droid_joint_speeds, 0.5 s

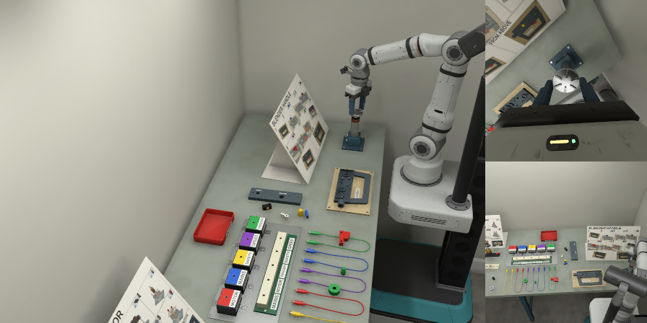R joints 20 -12 127 0 65 -167, 348 -102 177, 0 0 -100, -54 -84 0, 53. Torso joints 415. Base. Camera 202 1760 1269, 27 -76 -59, -95 -30 -5

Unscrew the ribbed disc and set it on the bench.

[0.00, 0.01, 0.03, 0.00, -0.04, 0.00, 0.40, 0.000, 0.000, 0.000, 0.000]
